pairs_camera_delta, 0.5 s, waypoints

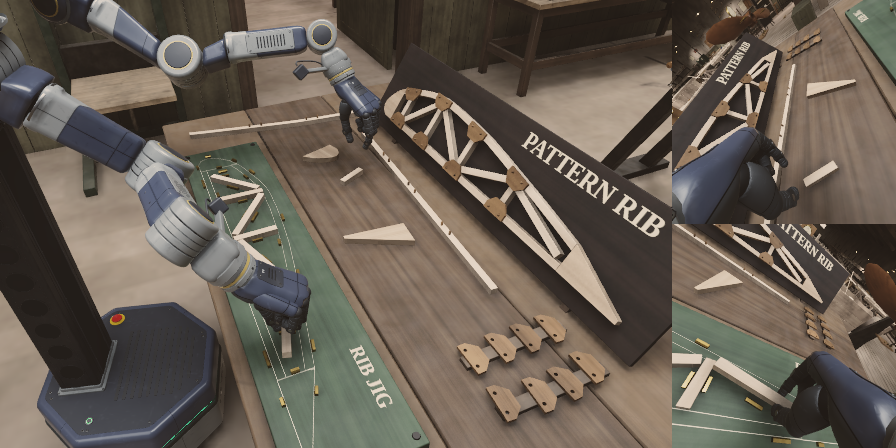R -76 154 778, 2 78 63, 100 -7 6, 3, tips 15 33 124, 16 57 126, 7 45 63, -10 43 56, -22 41 51. L 50 -190 1154, 2 78 62, -77 -39 51, 17, tips 15 -24 124, 15 -69 125, 7 -43 74, -10 -40 66, -21 -39 60. Base. Camera 659, -2 -78 -62

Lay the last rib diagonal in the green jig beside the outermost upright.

R: position x=-1 y=+12 z=+6 rotation rx=+0.1 ry=+0.8 rz=+0.7 grip=-3 thumb thumb_x=+2 thumb_y=+17 thumb_z=-5 index index_x=+4 index_y=-17 index_z=-7 middle middle_x=+0 middle_y=-1 middle_z=+1 ring ring_x=+0 ring_y=+0 ring_z=+0 little little_x=+1 little_y=-1 little_z=+1 | L: position x=+0 y=+38 z=+17 rotation rx=-0.2 ry=+0.8 rz=+0.9 grip=-1 thumb thumb_x=+0 thumb_y=+0 thumb_z=+0 index index_x=+0 index_y=+0 index_z=-1 middle middle_x=+0 middle_y=+0 middle_z=+0 ring ring_x=+0 ring_y=+0 ring_z=+0 little little_x=+0 little_y=+0 little_z=+0 | base forward=+0 left=+0 turn_left=+0.0
